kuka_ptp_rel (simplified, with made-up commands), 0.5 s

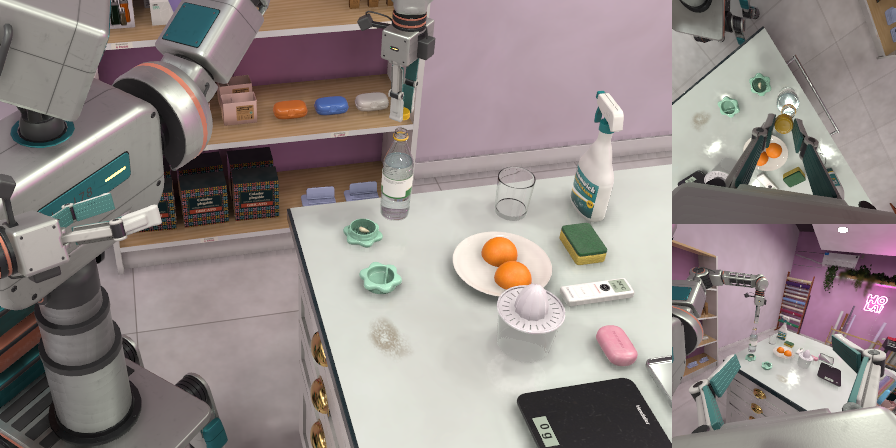R joints 63 33 2 139 -111 91 -31, 375 -118 447, 33 94 -7, 87 -27 42, 144. L joints 3 123 9 93 -96 118 147, 423 570 274, 0 -1 -100, 2 100 -1, 30. Torso joints 265. Camera 1121 -798 1216, -41 66 -63, 84 54 2

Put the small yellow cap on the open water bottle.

R: PTP_REL {A1 0.10, A2 0.01, A3 0.01, A4 0.10, A5 -0.01, A6 0.03, A7 0.15}
L: PTP_REL {A1 0.55, A2 -0.39, A3 -0.48, A4 0.15, A5 -0.15, A6 -0.05, A7 0.79}
L: GRIP(14.8)
